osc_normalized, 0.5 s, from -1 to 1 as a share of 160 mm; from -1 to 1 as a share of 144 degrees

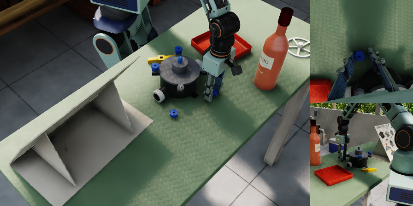R 465 -343 25, 0 -1 -100, -34 -94 1, 39. Camera 590 -1219 992, -23 60 -77, 93 36 0

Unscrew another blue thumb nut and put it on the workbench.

[-0.039, 0.024, 0.337, 0.000, -0.002, -0.199, 0.43]
